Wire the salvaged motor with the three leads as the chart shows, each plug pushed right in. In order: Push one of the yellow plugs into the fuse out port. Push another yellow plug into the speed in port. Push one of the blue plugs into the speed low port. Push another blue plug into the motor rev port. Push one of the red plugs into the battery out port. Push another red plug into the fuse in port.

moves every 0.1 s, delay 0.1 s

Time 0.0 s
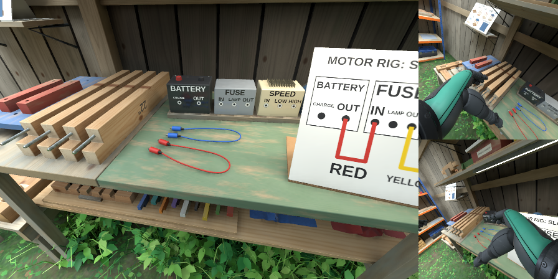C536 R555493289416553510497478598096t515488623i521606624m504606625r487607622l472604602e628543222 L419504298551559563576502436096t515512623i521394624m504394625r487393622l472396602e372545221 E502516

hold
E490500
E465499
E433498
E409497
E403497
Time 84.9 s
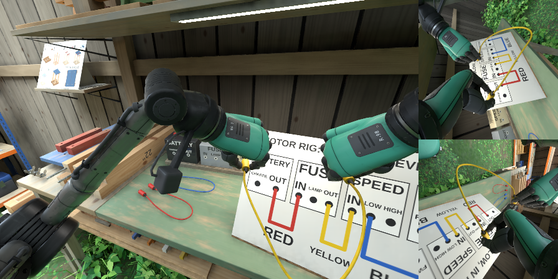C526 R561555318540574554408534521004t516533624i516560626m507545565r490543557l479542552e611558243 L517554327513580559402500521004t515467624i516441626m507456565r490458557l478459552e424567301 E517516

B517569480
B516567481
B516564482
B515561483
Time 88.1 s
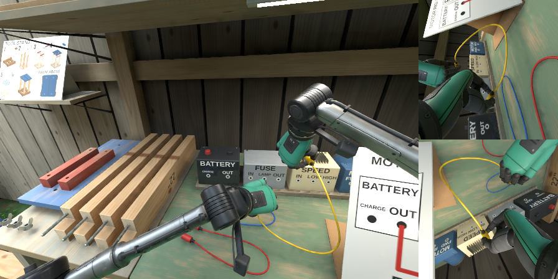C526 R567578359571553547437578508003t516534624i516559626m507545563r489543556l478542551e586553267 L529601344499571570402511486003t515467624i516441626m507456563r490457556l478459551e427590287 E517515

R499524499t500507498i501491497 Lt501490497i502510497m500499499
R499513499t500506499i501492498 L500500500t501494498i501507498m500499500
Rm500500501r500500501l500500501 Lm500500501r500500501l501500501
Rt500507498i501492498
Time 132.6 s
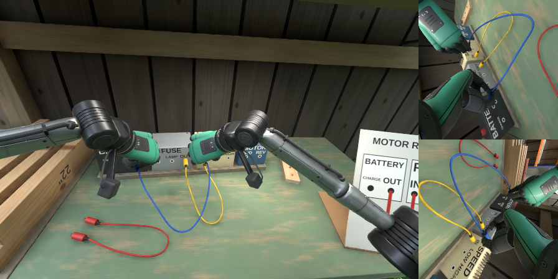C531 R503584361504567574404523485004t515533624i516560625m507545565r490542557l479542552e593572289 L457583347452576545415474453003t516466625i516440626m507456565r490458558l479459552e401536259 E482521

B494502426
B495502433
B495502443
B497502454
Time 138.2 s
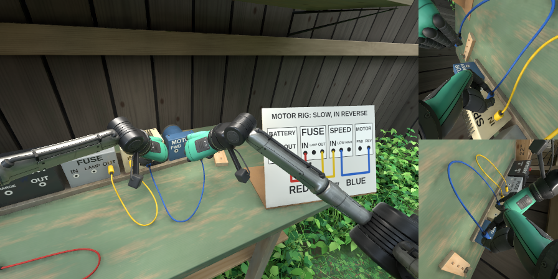C531 R500589370505567574404523485004t515533625i516560625m507545565r490543558l479542553e584574294 L458599369451575545416474452003t515465624i515439626m507455563r490457557l478458551e415545268 E482521

L497500504
L497500504
hold
L498499502500500500500t501488496i502512496r500499499
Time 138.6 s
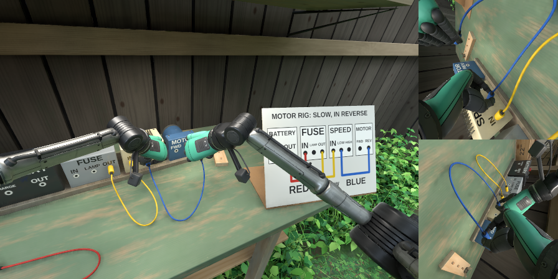C531 R500589370505567574404523485004t515533625i516560625m507545565r490543558l479542553e584574294 L457599370451575545416474452003t516465624i516440626m507455563r490457557l478458551e415545268 E482521

Lt500486496i502514496
L498500501t501484495i503516495
Lt501480492i504521492
L497500501t502472487i505531486
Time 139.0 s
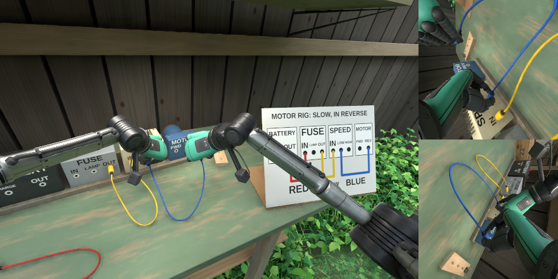C531 R500588370505567574404523485004t515533625i516560625m507545565r490543558l479542553e584574295 L457599371451575545416474452002t516464624i516439626m507455563r490457556l478458551e416545269 E482521

L497500501t503468485i505534483
L497500502
hold
L495500503
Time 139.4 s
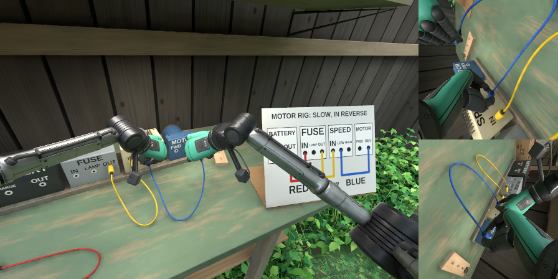C531 R500588370505567574404523485004t515533625i516560625m507545565r490543558l479542553e584574295 L457599371451575545416474452001t516463624i516440626m507455563r490457556l478458551e416545269 E482521

L493500504
L491499506
L490499506
L489500507
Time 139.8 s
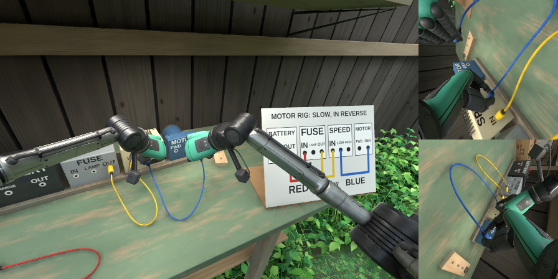C531 R500588370505567574404523485004t515533625i516560625m507545565r490543558l479542553e584574295 L456599372452575545416474453001t517463624i516439626m507455563r490457556l478458551e416545269 E482521

L488500508
L488500507
hold
Lt501470485
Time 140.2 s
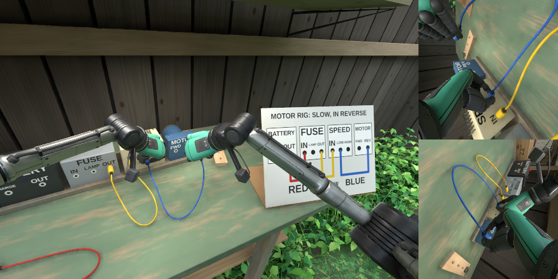C531 R499588370505567574404523485004t515533625i516560625m507545565r490543558l479542553e584574295 L455599373452575545415474453001t517463624i516439626m507455563r490457556l478458551e416546269 E482521

L491500505
Lt500477490i504527489
L491500504t500492497i501510497
L492500503t500501500i499500500
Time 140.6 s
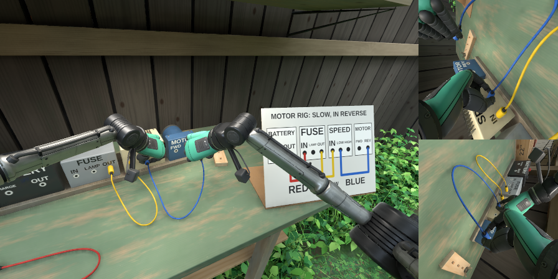C531 R499588370505567574404523486004t515533625i516560625m507545565r490543558l479542553e584574295 L455599373452575545415474453001t518463624i517439627m507455563r490457556l478458551e416546269 E482521

L493501502t500501500i499499500
R499501502500499500500 L495501501t499503500i499500499
R497505511497494499500 L497500499t500503500i500500499
R495511522494489497500 L499498498t499506500i499498499m500500502r500501501l500501501
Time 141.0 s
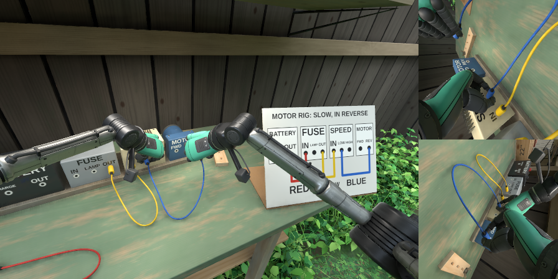C531 R500589370504567574404523484004t515533625i516560625m507545565r490543558l479542553e584574294 L454599373452575545416474452005t518465624i515434627m507455563r490457556l478458551e416545269 E482521

R493515532492485495500 L500489496t499506501i500500499m500499504r500500503l500500503
R492517535492483495500t500507498i501492498 L502480495501500499500t498504500i500502498m500501506r500501504l500501504
R492515533493484496500t500508497i501491497m500500499r500500499l500500499 L503475493505503497500t498502500i500504498m500501503r500504505l501503504e485489493
R493513528494487496500t501510497i502490497r500500498 L504479491510506494500i500502499m499502505r500502506l501502505
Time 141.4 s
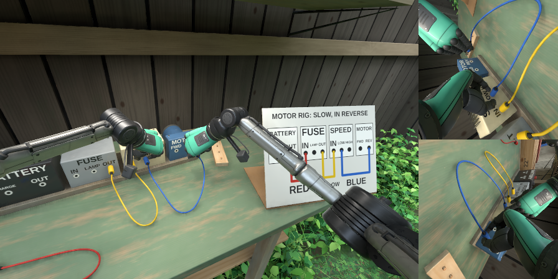C531 R496597385492576564412525459003t515533624i516560625m507545565r490543558l479542553e569569302 L455592371453574548415477453011t516471624i515434625m507456568r490459560l478460555e413543267 E482521

R493510521496492497500t501511496i502488496m500500498 L503485491515509491500i500501500m499501505
R493507515t501512496i502487496l500500499 L503491491519511489500i500500501m500500505r500499503
Rt501513496i502487495 L502495492519511488500m500500502r500500502l501500501
R500500503501500500500t501511497i502489496 L502496493518510489500m500499501
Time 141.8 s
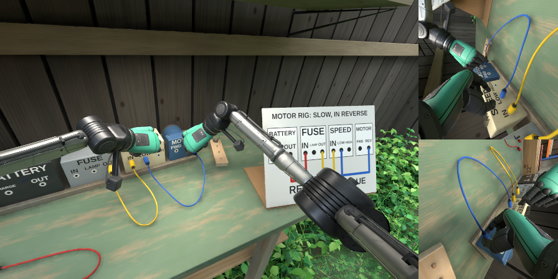C531 R494600391489579561416526452003t515533624i516559625m507545563r490543556l478542551e559564306 L457587368472566570407500463011t515471624i515434625m506457573r490459565l479461559e401547258 E482521

R501499500t500507498i501494498 L502497495514508492500l500500501
Rt501505499i501496499m500500501 L502498496510506494500
Rr500500501l501500501 L501499498506503497500
Ri501495498m500500502 L500501499502501499500
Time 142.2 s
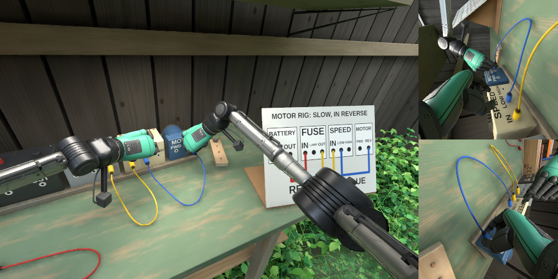C531 R493600392489578561416526452004t515533624i516560625m507545564r490543556l478541551e559565306 L458586367484556581405514472011t515471624i515434626m506456574r490459566l478461560e396552252 E482521

Rt500506498
hold
hold
hold
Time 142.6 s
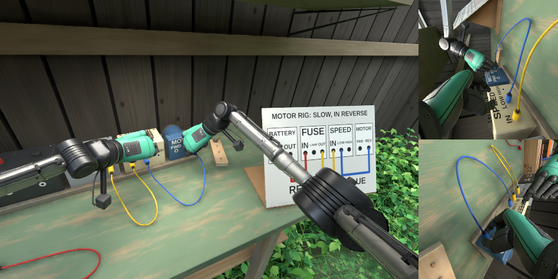C531 R493600392489578561416526452004t515533624i516560625m507545565r490543557l479541552e559565306 L458586367484556581405514472011t515471624i515434626m506456574r490459566l478461560e396552252 E482521

R500498499501502501500i501493498
R499497498501504501500t501507498i501492498m500500499
R499497498t501508498r499500499
Rm500500498l500500499
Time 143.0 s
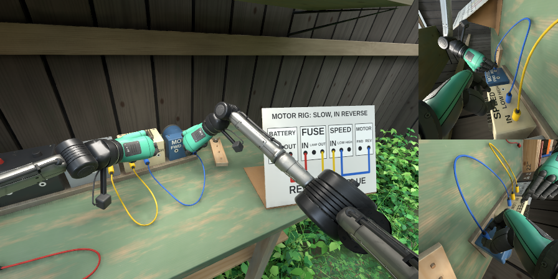C531 R493599391491578562414526455004t515533624i516560625m507545564r490543557l479541552e560565305 L458586367484556581405514472011t515471624i515434626m506456574r490459566l478461560e396552252 E482521

R499500501
R498500503
R497499504
R498499504
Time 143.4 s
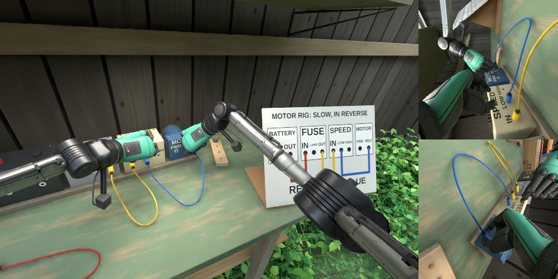C531 R493599392491578562414526455003t515533624i516560625m507545563r490542556l478541551e559565306 L458586367484556581405514472011t515471624i515434626m506456574r490459566l478461560e396552252 E482521

R499499503
Rt500509497i501490496r500501499
Rt501511497i502488496
Rt501514496i502486495
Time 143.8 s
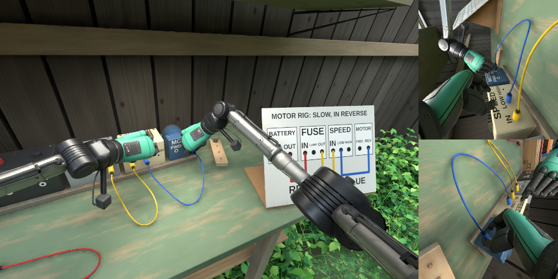C531 R492599393491578562414526455003t515533624i516559625m507545563r490543556l478541551e558564306 L458586367484556581405514472011t515471624i515434626m506456574r490459566l478461560e396552252 E482521

Rt501516495i502485495
R499499501t502521492i503480492
Rt503529487i505472486
R498499502i504472485
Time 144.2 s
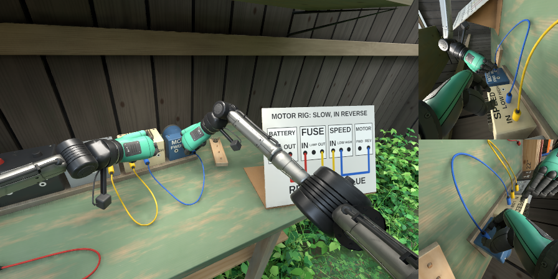C531 R492599393491578562414526455002t515534624i519559625m507545563r490543556l478541551e558564306 L458586367484556581405514472011t515471624i515434626m506456574r490459566l478461560e396552252 E482521

Rt503530487i503471485
R498499503
R499500504
R498500505 L500500501
